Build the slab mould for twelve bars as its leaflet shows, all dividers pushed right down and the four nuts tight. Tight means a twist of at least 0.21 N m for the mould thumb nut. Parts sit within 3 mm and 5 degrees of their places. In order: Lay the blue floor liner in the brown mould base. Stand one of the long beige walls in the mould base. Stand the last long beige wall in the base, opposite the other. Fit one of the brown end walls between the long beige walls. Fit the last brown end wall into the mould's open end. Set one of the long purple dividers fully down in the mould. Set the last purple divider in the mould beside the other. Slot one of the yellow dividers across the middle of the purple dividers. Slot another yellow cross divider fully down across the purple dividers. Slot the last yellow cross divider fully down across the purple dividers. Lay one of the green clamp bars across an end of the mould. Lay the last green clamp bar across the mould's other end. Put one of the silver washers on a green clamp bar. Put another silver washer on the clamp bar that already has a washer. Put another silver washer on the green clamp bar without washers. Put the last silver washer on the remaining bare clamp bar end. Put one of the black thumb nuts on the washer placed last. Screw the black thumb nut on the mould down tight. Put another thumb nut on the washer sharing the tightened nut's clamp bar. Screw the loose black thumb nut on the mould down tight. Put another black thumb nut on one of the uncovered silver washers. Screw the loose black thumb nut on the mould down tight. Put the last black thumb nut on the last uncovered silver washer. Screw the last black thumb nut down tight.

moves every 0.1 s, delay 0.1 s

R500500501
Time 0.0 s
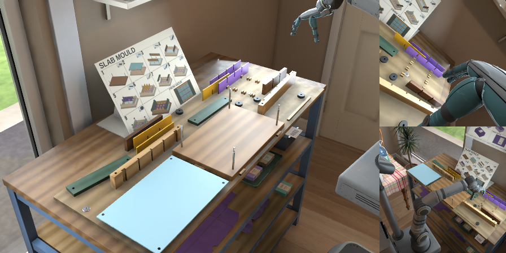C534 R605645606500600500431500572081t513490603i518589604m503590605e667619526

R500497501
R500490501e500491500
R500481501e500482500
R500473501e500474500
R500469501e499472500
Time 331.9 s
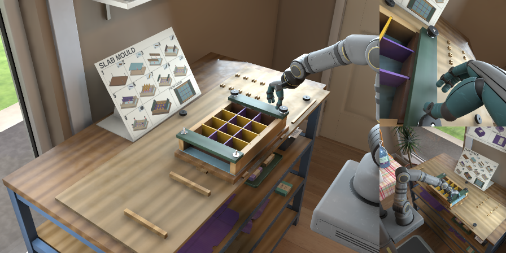C534 R577691566500600500463500593031t518519604i520562605m505563605e622606482

R521501495t493499500
R516501487t494496501
R509500481t495493501
R499500480t498491501
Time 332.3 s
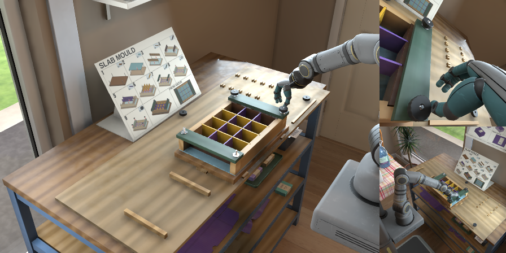C534 R584691564500600500463500593026t509524603i520562605m505563605e629605481

R490500481t501489501
R483501488t503490501
R479500496t506493501
R479500506t508498501
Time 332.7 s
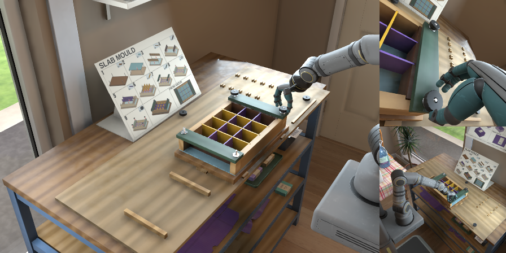C534 R580691559500600500463500593040t506510604i520562605m505563605e630604480

R482500513t508502501
R485500513t507506501
R488500507t504509500
R497500494t501510500
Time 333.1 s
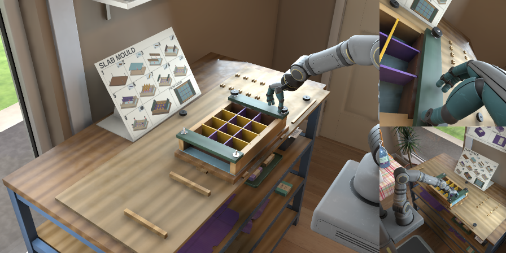C534 R575691562500600500463500593039t515511605i520562605m505563605e623605481

R506500483t498505499
R509500483
Rt497500500
R502500497
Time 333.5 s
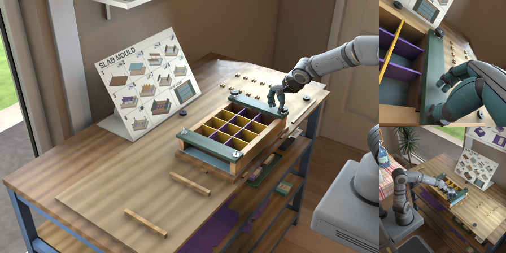C534 R576691558500600500463500593034t514516604i520562605m505563605e628605480

hold
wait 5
R501500500
hold
hold
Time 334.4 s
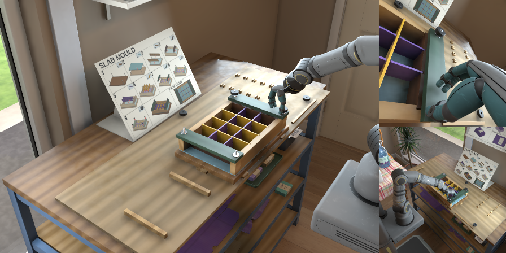C534 R577691557500600500463500593035t513516605i520562605m505563605e630604480

R500500501
hold
hold
R510499500
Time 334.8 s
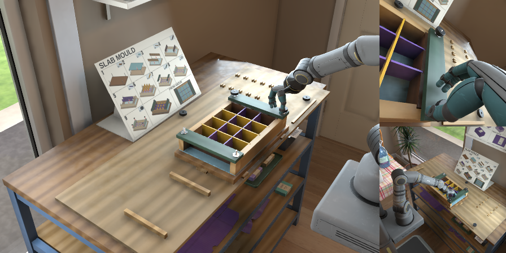C534 R577691557500600500463500593035t513516605i520562605m505563605e630604480

R520498499
R520498499
hold
hold
